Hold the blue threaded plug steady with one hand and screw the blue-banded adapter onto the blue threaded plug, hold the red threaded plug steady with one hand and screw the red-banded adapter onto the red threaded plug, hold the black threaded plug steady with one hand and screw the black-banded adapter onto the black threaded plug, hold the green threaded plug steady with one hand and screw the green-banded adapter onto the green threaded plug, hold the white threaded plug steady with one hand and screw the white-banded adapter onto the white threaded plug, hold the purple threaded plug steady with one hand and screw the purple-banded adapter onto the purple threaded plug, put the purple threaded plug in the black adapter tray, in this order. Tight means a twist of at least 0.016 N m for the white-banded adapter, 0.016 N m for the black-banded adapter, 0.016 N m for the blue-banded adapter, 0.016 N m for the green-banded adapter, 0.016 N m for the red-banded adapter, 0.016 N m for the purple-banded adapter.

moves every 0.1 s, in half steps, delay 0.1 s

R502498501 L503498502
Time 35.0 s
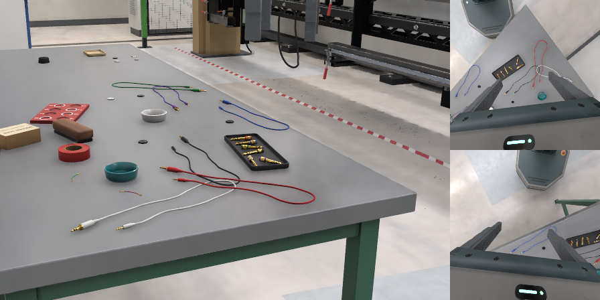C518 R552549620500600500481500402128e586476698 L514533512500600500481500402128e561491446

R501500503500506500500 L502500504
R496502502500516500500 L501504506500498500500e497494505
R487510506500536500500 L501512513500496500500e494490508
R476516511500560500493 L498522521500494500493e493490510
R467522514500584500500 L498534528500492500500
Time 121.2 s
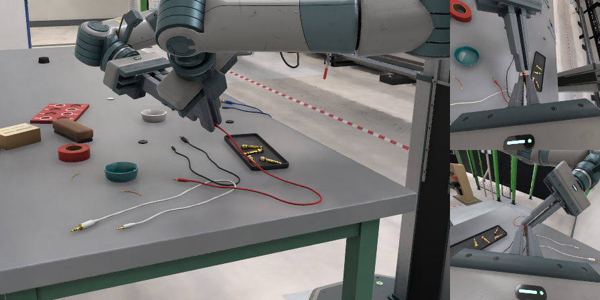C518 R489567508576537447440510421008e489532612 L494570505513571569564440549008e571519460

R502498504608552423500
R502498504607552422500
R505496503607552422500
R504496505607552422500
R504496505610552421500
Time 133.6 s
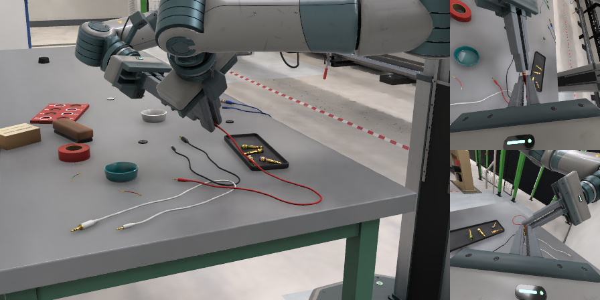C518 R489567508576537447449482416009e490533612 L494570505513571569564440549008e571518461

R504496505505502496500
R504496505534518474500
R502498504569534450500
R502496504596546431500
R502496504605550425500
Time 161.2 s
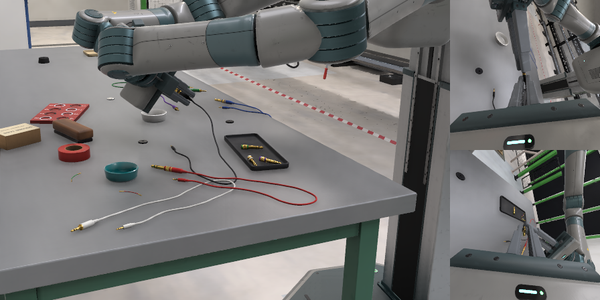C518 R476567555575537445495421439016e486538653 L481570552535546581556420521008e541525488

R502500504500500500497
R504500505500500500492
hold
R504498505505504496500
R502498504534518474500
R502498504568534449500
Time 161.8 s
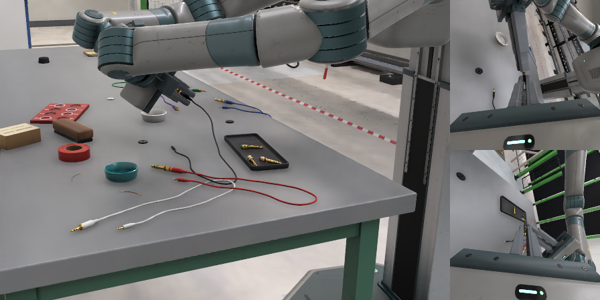C518 R476567555574538445495421439008e486539653 L481570552536546581556420521008e541525488

R502498504592548429500
R503498502602552421500
R503498502605554421500
R502498504606554419500
R502498504606554419500
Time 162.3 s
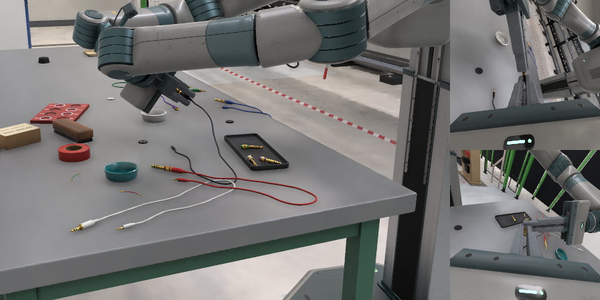C518 R476567555574538445444491418008e485536654 L481570552536547581556420522008e541525488

R502498504605554421500
R504498505605554421500
R504498505605554421500
R504498505606554419500
R502498504606554419500
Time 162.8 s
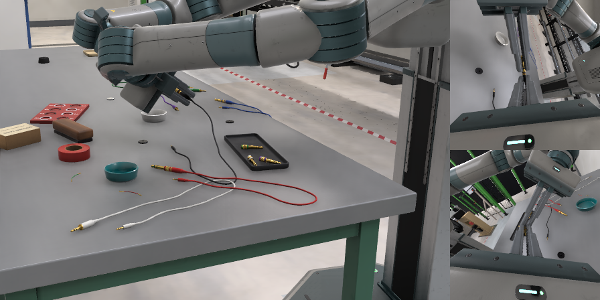C518 R476567555574538445438569463008e484534655 L481570552536546581556420521008e541525488

R503498502605554421500
R503498502605554421500
R504498505605554421500
R504496505605554421500
R504496505605554421500
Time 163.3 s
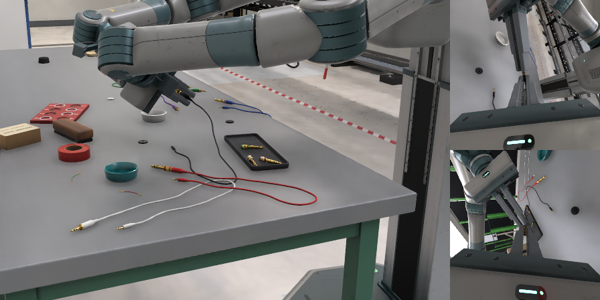C518 R476567555574538445496585553008e482529655 L481570552536547581556420521008e541525488

R502496504606554419500
R503498502606554419500e497474486 L502498501500498500500
R502498504606554419500
R502496504605552421500
R504496505605554421500
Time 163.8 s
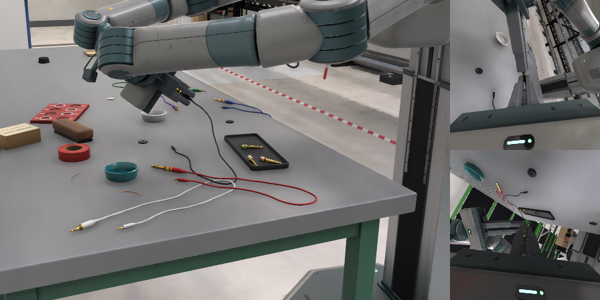C518 R476567555574538445552520583008e481525655 L481570552535546581556420522008e542526488

R502496504605554421500
R504498505606554419500
R502498504605554418500
R503498502605554418500
R502496504605554421500
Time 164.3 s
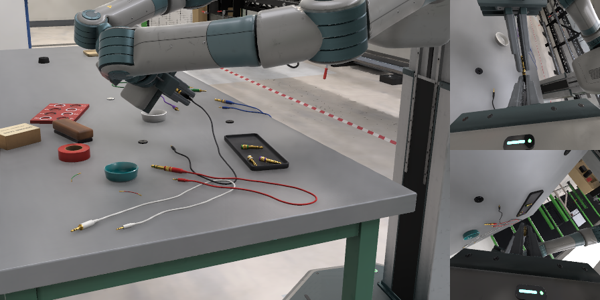C518 R476567555574537445560426530008e480520655 L481570552535546581556420522008e542526488

R502496504600550425500
R504496505571536447500
R504498505539518470500
hold
R502498504
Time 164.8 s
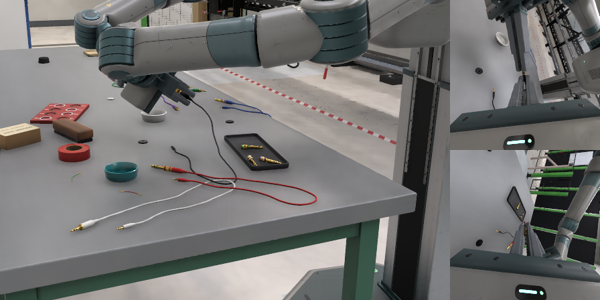C518 R476567555574538445525408471008e480517654 L481570552535546582556420522008e542526488

hold
hold
hold
R504498505466482526506
R504498505431466553500
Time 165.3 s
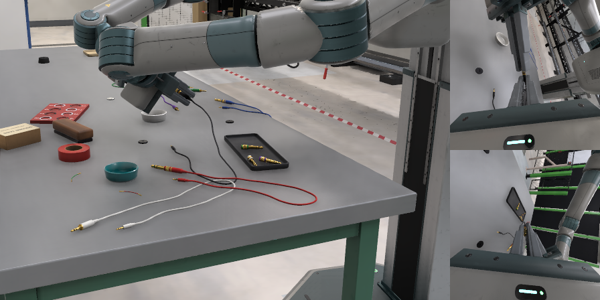C518 R476567555575538445525408470008e480517654 L481570552535546582556420522008e542526488

R502498504404452573500
R503496502395448579500
R503496502395446579500
R503498502394446581500
R502498504394446581500
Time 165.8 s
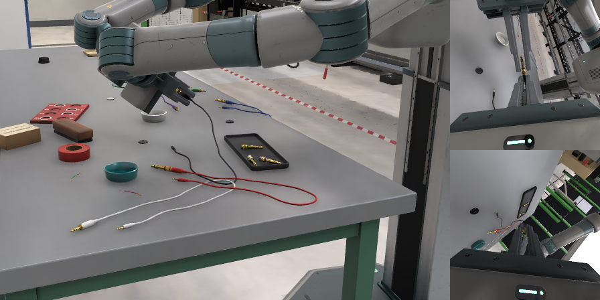C518 R476567555575538445562430536014e480521655 L481570552535546581556420522008e542526488

R502498504394446581500
R502498504394446581500
R503498502395446582500
R503498502395446582500e507514490
R503496502394446581500
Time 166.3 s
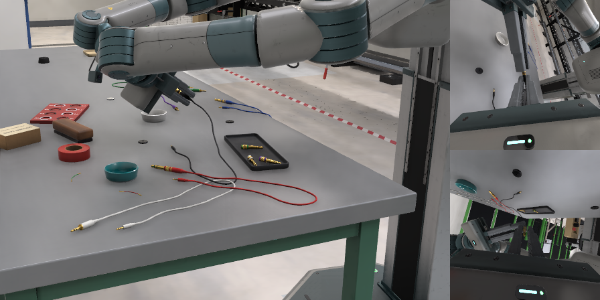C518 R476567555575538445548527584014e482527655 L481570552535546581556420522008e542526488

R502498504395446579500
R503498502395446579500
R503498502394446581500
R503496502394446581500
R505498503394446581500
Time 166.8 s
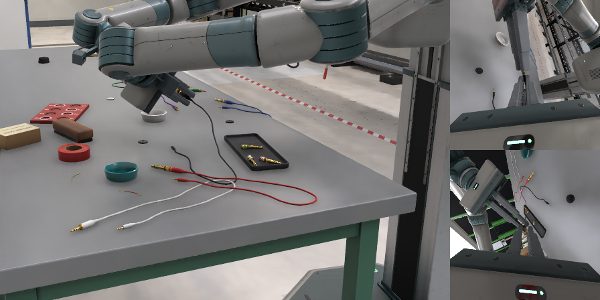C518 R476567555574538445484590540014e483530655 L481570552535546581556420522008e542526488

R503496502395446579500
R503498502395446579500
R503498502395446579500
R502498504394446581500
R502496504394446581500
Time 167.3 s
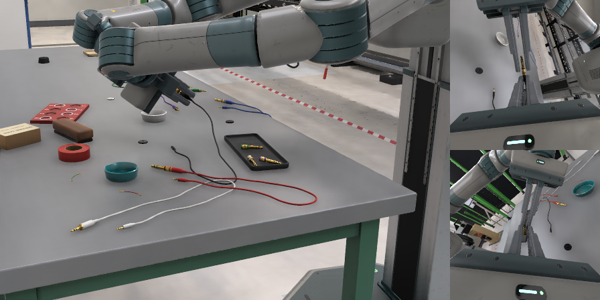C518 R476567555574538445436564458014e484534655 L481570552535546581556420522008e542526488

R502498504394446581500
R503496502394446581500
R505498503394446581500
R503498502400448575500
R502498504430462555500
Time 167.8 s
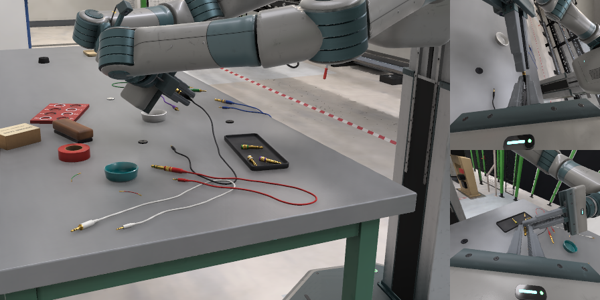C518 R476567555574538444447483417014e485537654 L481570552535546581556420522008e542525488

R502496504461480530500
hold
hold
hold
R503498502
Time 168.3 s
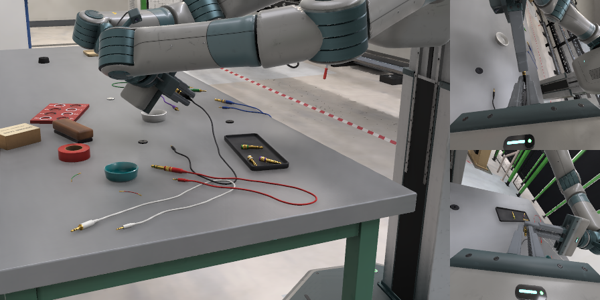C518 R476567555574537445468447422014e486538653 L481570552535546581556420522008e542525488

hold
R503498502500500500494
hold
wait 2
R503498502519510486500
R503498502551526462500
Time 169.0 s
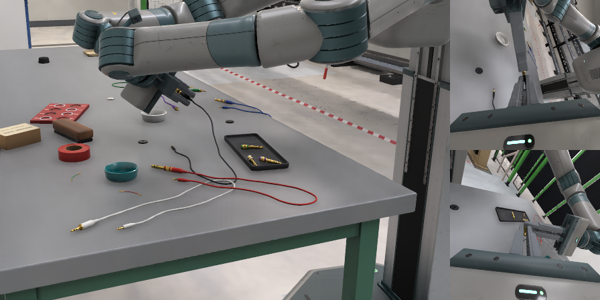C518 R476567555574537445468447421009e486538653 L481570552535546581556420522008e542526488

R503498502581542439500
R502498504599550426500
R502498504603554420500
R502498504606554419500
R502498504606554419500e495476497
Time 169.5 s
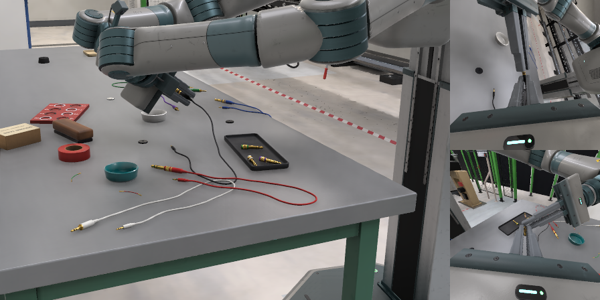C518 R476567555574538445435519426009e485536654 L481570552535546581556420522008e542525488

R502498504605554421500
R502496504605554421500
R505498503605554421500
R504496505606554419500
R505498503606554419500
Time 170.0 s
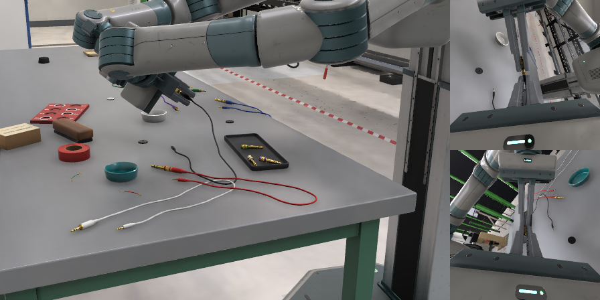C518 R476567555574538445458590505009e483532655 L481570552535546581556420522008e542526488

R502498504605554421500
R502498504605554421500
R502496504605554421500
R505496503606554419500
R505498503606554419500
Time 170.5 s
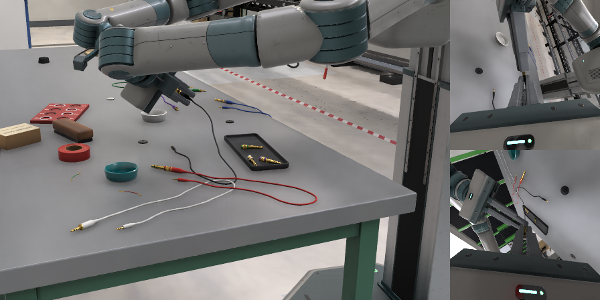C518 R476567555574538445524562574009e482528656 L481570552535546581556420522008e542526488

R502498504606554419500
R502498504605554421500
R502498504605554421500
R502496504605552421500
R502496504606554419500
